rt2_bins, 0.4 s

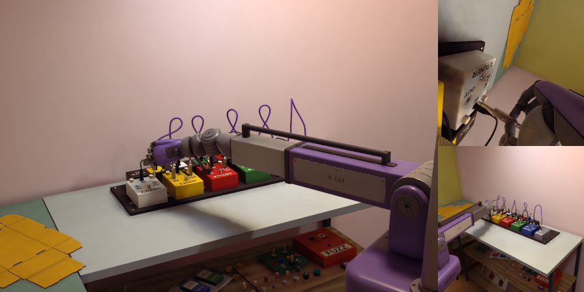R 912 29 138, 91 -22 -34, 24 97 0, 0, tips 18 37 104, 19 57 103, 7 32 70, -8 29 64, -17 31 57. Base. Camera -370 1192 797, 61 -71 -34, -76 -65 -2

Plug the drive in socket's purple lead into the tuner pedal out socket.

0 132 128 121 123 132 130 253 128 128 128 128 128 128 128 128 128 128 128 128 128 128 128 128 128 128
